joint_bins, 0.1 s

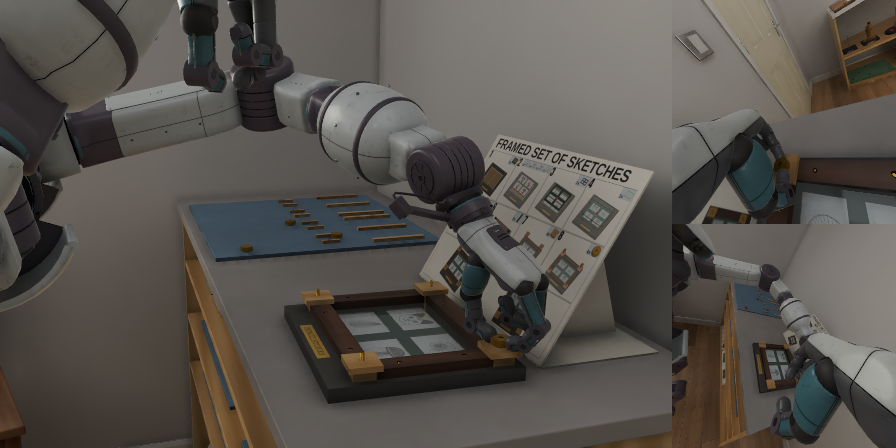R joints 140 98 -44 120 132 -103 -4, 342 -444 384, 0 0 -100, 71 71 0, 16, tips 24 32 133, 26 84 135, 8 55 93. L joints 140 -1 -105 80 97 -41 15, 719 -368 40, 1 -2 -100, -38 92 -2, 6, tips 24 -38 132, 27 -76 134, 9 -54 88. Torso joints 281. Base. Camera 167 -1109 427, 38 90 -24, 92 -39 0

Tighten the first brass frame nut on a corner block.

128 128 128 128 128 128 128 35 128 128 128 128 128 128 128 128 128 127 128 129 127 129 127 124 0 128 127 127 128 129 127 128 128 127 128 128 128 128
